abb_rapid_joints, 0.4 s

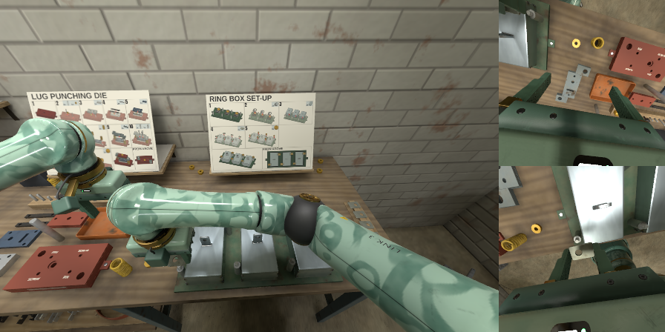R joints 68 -18 -79 85 111 -134 -35, 311 163 134, 0 -1 -100, 1 -100 1, 41. L joints 74 65 -64 117 129 -125 94, 407 320 198, -1 1 -100, -1 100 1, 110. Torso joints 375. Base. Camera 137 -3 571, 76 -4 -65, -5 -100 0
T_ROB_R: MoveAbsJ [68.4,-17.7,-79.0,84.6,110.9,-133.8,-35.4], vmax, fine, tool0;
T_ROB_R: g_MoveTo 40.7;
T_ROB_L: MoveAbsJ [74.0,65.3,-64.3,117.0,128.9,-124.9,93.9], vmax, fine, tool0;
T_ROB_L: g_MoveTo 110.0;
Set_torso [375.4];
Set_base [0.0,0.0,0.0];

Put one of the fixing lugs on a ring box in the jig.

T_ROB_R: MoveAbsJ [68.5,-18.2,-79.0,83.7,109.9,-132.2,-36.1], vmax, fine, tool0;
T_ROB_R: g_MoveTo 30.9;
T_ROB_L: MoveAbsJ [74.0,65.4,-64.2,117.1,128.9,-124.8,93.8], vmax, fine, tool0;
